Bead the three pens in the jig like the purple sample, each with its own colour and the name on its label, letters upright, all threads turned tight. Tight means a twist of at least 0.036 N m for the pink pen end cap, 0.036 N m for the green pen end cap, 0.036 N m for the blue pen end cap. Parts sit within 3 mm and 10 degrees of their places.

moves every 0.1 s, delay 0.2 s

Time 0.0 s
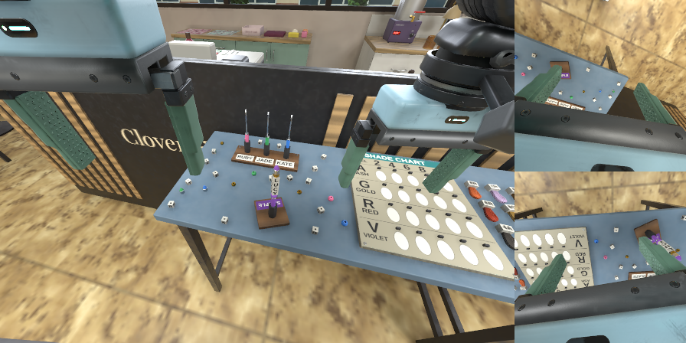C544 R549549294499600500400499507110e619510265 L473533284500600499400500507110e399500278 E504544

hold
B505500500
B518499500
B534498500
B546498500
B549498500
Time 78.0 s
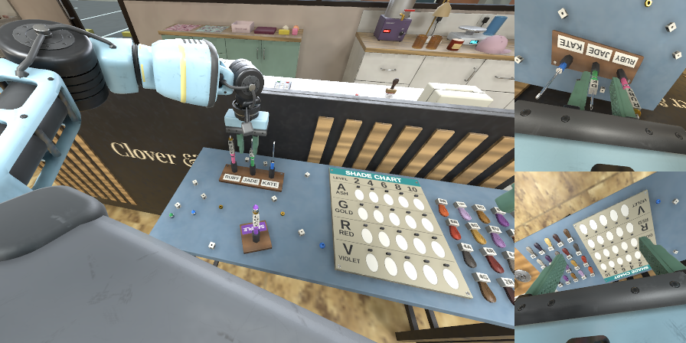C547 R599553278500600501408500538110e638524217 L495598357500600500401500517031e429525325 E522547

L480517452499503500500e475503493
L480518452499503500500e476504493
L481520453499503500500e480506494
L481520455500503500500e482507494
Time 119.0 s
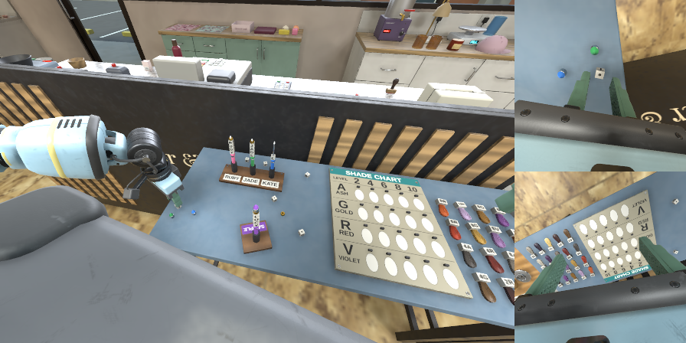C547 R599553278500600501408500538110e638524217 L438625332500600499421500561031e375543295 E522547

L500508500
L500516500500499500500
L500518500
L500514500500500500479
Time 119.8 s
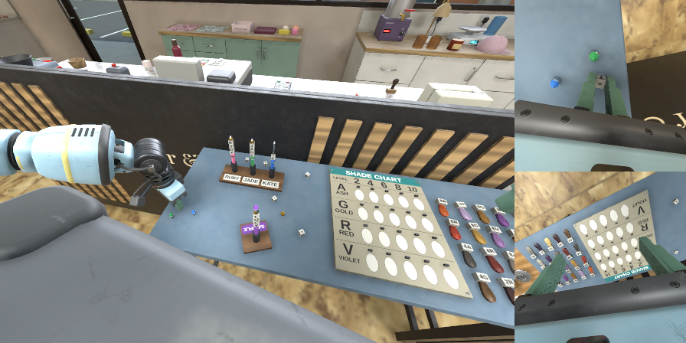C547 R599553278500600501408500538110e638524217 L438633332500600500421500561014e377545298 E522547

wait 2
L505488502500499500500
L512476505500498500500
L522469509500496500500
L531468512500493500500
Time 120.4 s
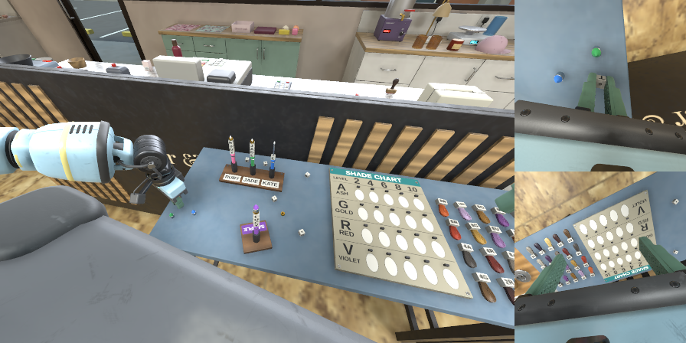C547 R599552278500600501408500538110e638524217 L441627333500600500420500560014e378544298 E522547

L537467515500492500500
L538469515500492500500
L538471515500492500500
L539471516500492500500e533483523
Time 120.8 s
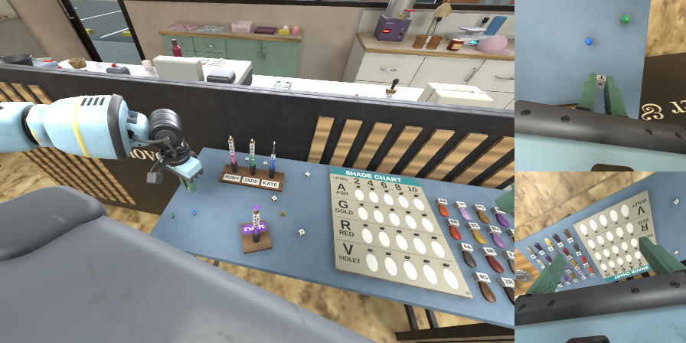C547 R599553278500600501408500538110e638524217 L454615339500600500414500552014e384540305 E522547

L540472516500492500500e536482522
L541473516500492500500
L541475516500492500500
L542475517500492499500
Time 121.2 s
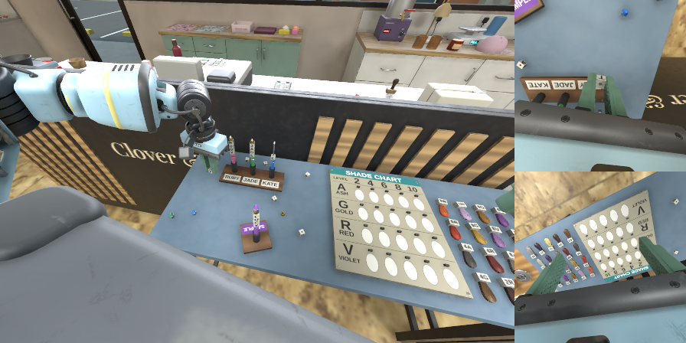C547 R599552277500600501408500538110e638524217 L473601346499600500408500539014e403532318 E522547

L542478517500492499500
L542480517500493500500
L545482518501493500500
L545485518501492500500e548490506
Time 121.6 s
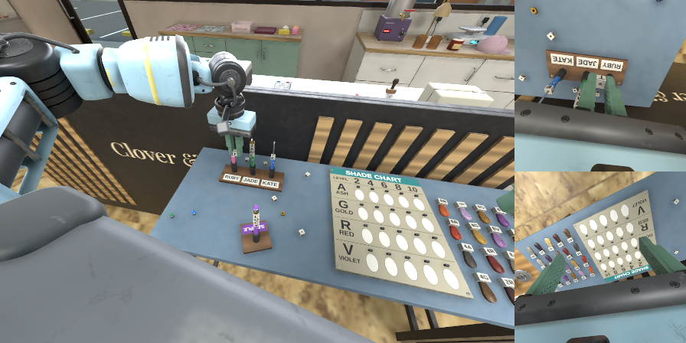C547 R599552277500600501408500538110e638524217 L490592353500600499404500529014e416528323 E522547

L541490517500492500500
L537493515500494500500
L528499511500496500500
L519500508
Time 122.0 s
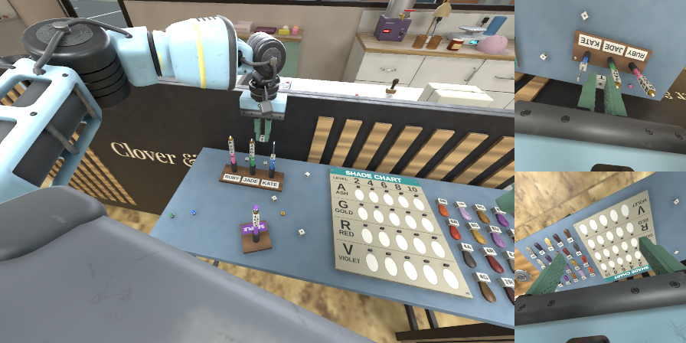C547 R599552278500600501408500538110e638524217 L509586361499600499402500518014e437525326 E522547

L509501504
L503501501
hold
hold
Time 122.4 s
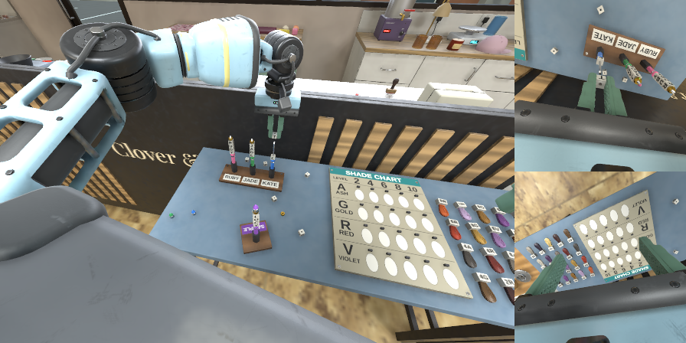C547 R599552278500600501408500538110e638524217 L516586364500600499401500516014e448526326 E522547

hold
L500502500
L500504499
L500506498
L500505499
L500505499
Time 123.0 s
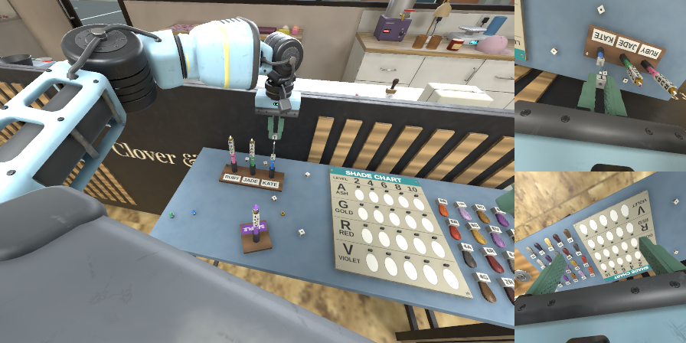C547 R599552278500600501408500538110e638524217 L516587363500600499401500516014e448527327 E522547

L500506500
L499506500
L499505500
hold
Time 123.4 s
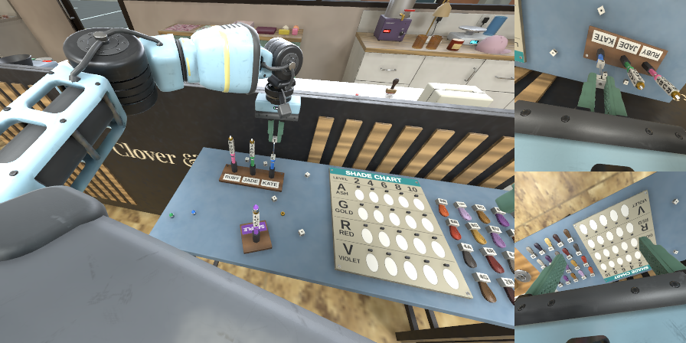C547 R599552278500600501408500538110e638524217 L516589363500600499401500516014e448528327 E522547

hold
hold
L500508500
L500516500
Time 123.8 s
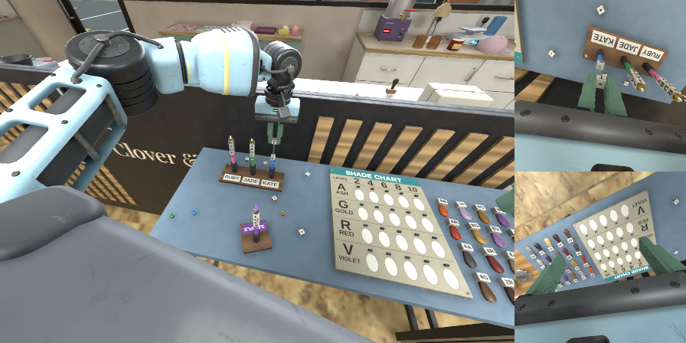C547 R599552278500600501408500538110e638524217 L516591363500600499401500516014e448528327 E522547

L500522500
L500523501
L500521500
L501514500
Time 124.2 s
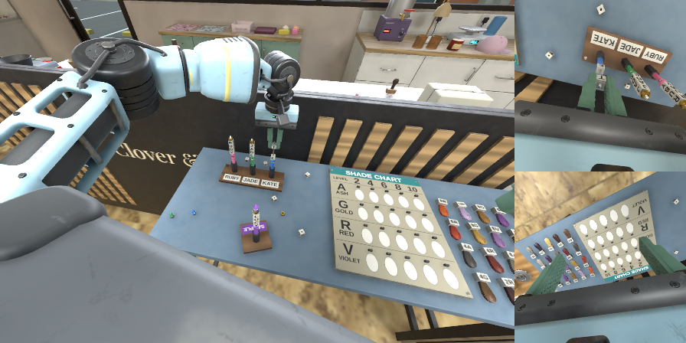C547 R599552278500600501408500538110e638524217 L516596363500600499401500516014e448531327 E522547

L501508500
L500503500501500500517
hold
L500500500
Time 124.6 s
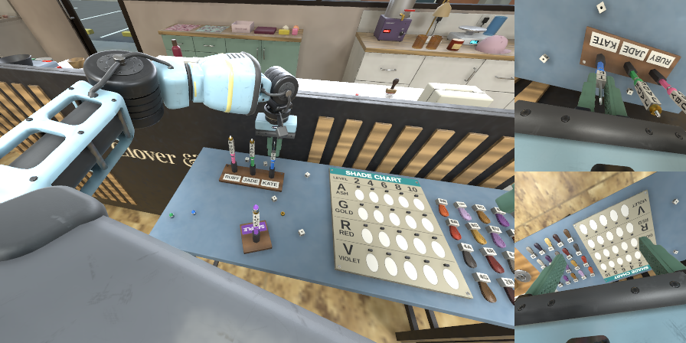C547 R599552277500600501408500538110e638524217 L516603363500600499401500516014e449535328 E522547

hold
hold
hold
L500489497500499500500
L500479491499497500500
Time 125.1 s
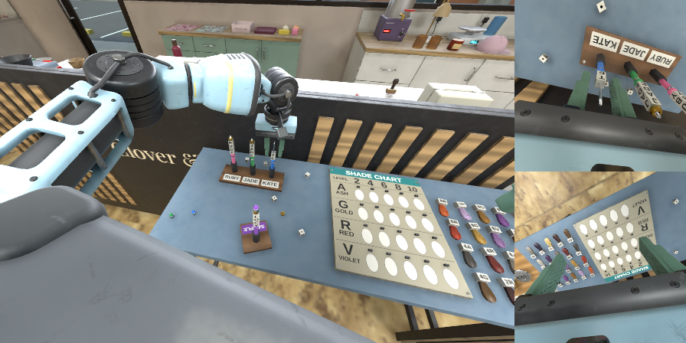C547 R599552278500600501408500538110e638524217 L516603363500600500401500516031e448535328 E522547

L501480480500492500500
L501490470500486500500e489486498
L501503467500483500500e491491499
L501514469499482500500e493498500
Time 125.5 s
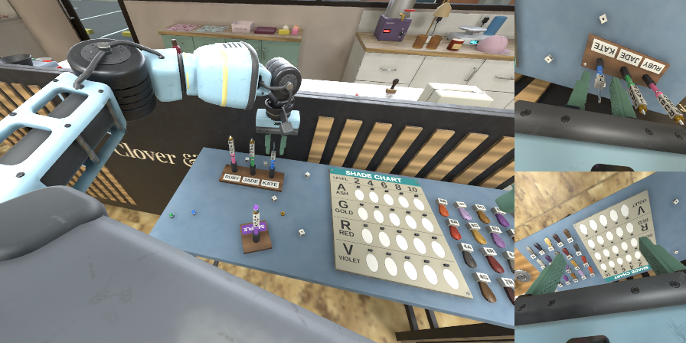C547 R599553278500600501408500538110e638524217 L516597355500600500400500503031e445529327 E522547

L501524474499483500500
L502527479500483500500
L501533484500483500500
L501535489500483499500
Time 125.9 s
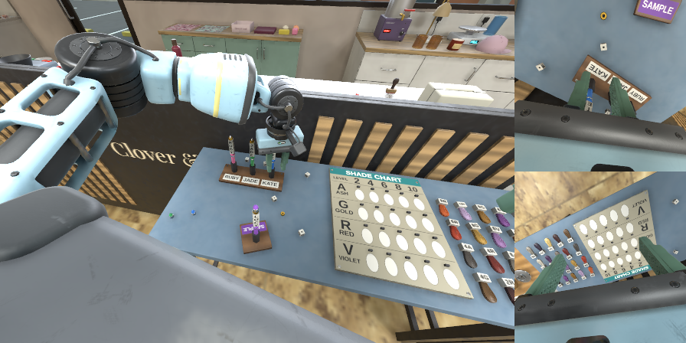C547 R599552277500600501408500538110e638524216 L517605343499600500403499477031e444530327 E522547

L500535493500483500500
L500532496500484500500
L500526498500490500500
L500518499500496500500
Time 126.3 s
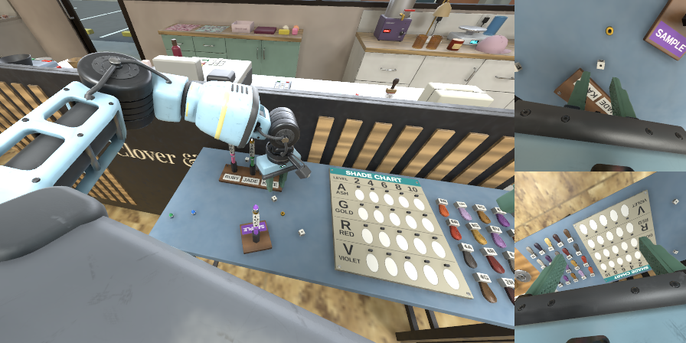C547 R599552277500600501408500538110e638524216 L517618339499600500410499455031e445536328 E522547

L500509500
hold
L500500500500500499500
hold
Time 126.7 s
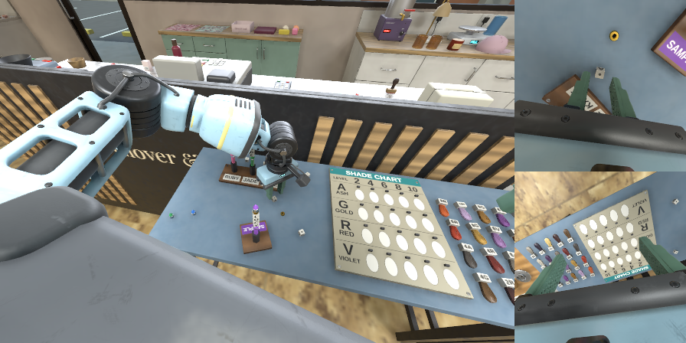C547 R599552277500600501408500538110e638524217 L517625339500600500414499449031e446540328 E522547

hold
L500508500e504501500
L500516500500499501500
L500518500
